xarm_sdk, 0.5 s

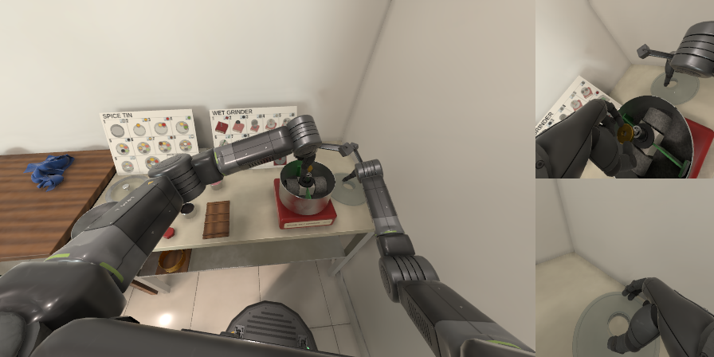R 659 -303 87, 39 24 -89, 51 -86 -1, 76, tips 15 1 125, 24 92 126, 6 92 126, -10 40 66, -22 39 60. L 528 -71 233, -1 0 -100, -97 24 1, 16, tips 17 -25 107, 18 -67 108, 6 -45 63, -10 -43 56, -22 -42 51. Base. Head 7 47. Camera 73 7 661, 68 8 -73, 12 -99 0
right.set_servo_cartesian([659.5, -303.1, 86.6, -179.6, -27.2, 30.4])
right.set_gripper_position(672)
right.move_thumb(14.9, 1.3, 124.5)
right.move_index(24.1, 92.5, 125.5)
right.move_middle(6.3, 91.9, 125.6)
right.move_ring(-10.2, 39.9, 65.9)
right.move_little(-21.7, 38.8, 59.7)
left.set_servo_cartesian([527.8, -70.5, 232.6, 179.6, 0.0, -104.0])
left.set_gripper_position(141)
left.move_thumb(16.9, -24.7, 107.1)
left.move_index(17.7, -66.7, 107.7)
left.move_middle(6.0, -44.6, 62.6)
left.move_ring(-10.1, -42.9, 55.7)
left.move_little(-21.7, -41.7, 51.0)
base.move(0.0, 0.0, 0.0)
head.move(6.9, 46.9)

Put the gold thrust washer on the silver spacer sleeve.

right.set_servo_cartesian([659.1, -302.6, 87.1, -179.7, -27.2, 30.4])
right.set_gripper_position(671)
right.move_thumb(15.0, 1.3, 124.5)
right.move_index(24.0, 92.6, 125.5)
right.move_middle(6.3, 92.1, 125.6)
right.move_ring(-10.3, 39.9, 65.9)
right.move_little(-21.2, 39.2, 59.3)
left.set_servo_cartesian([535.3, -79.8, 227.7, 180.2, -0.1, -104.3])
left.set_gripper_position(6)
left.move_thumb(16.9, -28.7, 105.2)
left.move_index(18.6, -60.7, 105.1)
left.move_middle(6.0, -44.1, 62.8)
left.move_ring(-10.4, -42.4, 56.0)
left.move_little(-21.1, -41.0, 51.0)
base.move(-0.1, 0.1, 0.0)
